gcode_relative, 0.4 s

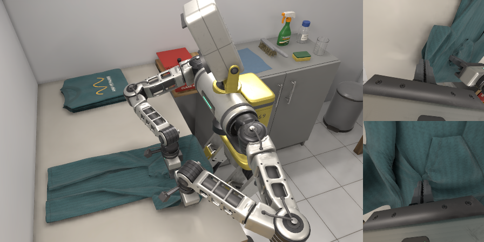R 279 63 800, 0 9 -100, 0 -100 -9, 3. L 287 224 881, 0 -26 -97, 0 -97 26, 3. Base. Camera 472 742 1748, -24 -69 -68, -94 33 -1

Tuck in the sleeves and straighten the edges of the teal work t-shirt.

T1 G91 G1 X0.3 Y-6.4 Z-0.2 A-0.1 B0.1 C0.0 S4.5
T2 G91 G1 X0.0 Y0.0 Z0.0 A0.0 B0.0 C0.0 S0.0
